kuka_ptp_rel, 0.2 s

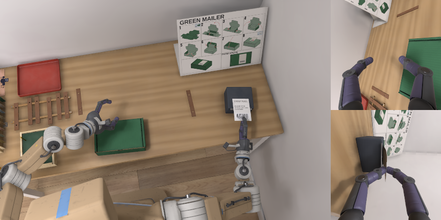R joints 6 55 -79 49 75 -8 95, 386 -632 88, 96 -28 0, 0 0 100, 0, tips 0 -6 145, 0 6 146. L joints 54 9 -59 91 -44 -46 120, 499 -69 196, 56 -57 -60, -81 -20 -56, 61, tips 0 39 146, 0 -38 147. Torso joints 555. Base. Camera 12 -199 1438, 34 -7 -94, -19 -98 0

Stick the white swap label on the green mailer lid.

R: PTP_REL {A1 -2.69, A2 4.84, A3 -1.03, A4 9.07, A5 3.63, A6 -2.38, A7 -3.68}
R: GRIP(0.2)
L: PTP_REL {A1 -0.47, A2 -0.27, A3 -0.37, A4 -0.85, A5 2.44, A6 -2.26, A7 0.04}
L: GRIP(60.9)
